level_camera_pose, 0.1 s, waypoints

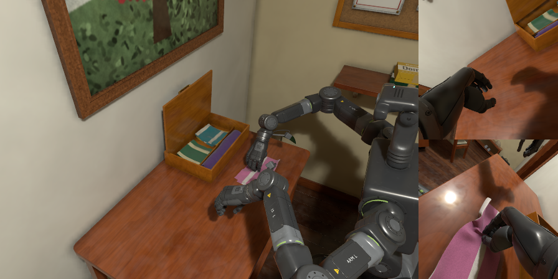R 224 968 1003, 0 100 0, -48 0 -88, 0, tips 15 33 123, 19 47 124, 4 46 124, -13 47 122, -28 49 109. L 72 829 669, -10 99 4, 93 10 -35, 23, tips 15 -28 124, 21 -66 125, 4 -66 125, -13 -67 122, -28 -68 109. Camera 982, 0 62 78, 100 0 0
R556742501500600500452500412000t500500500i500500500m500500500r500500500l500500500 L518707417490599504593510465023t500500500i500500500m500500500r500500500l500500500

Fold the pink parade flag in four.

R556743501500600500451500413001t502520494i500489495m501496498r500501500l500501500 Lt500501500i500501500m500499500
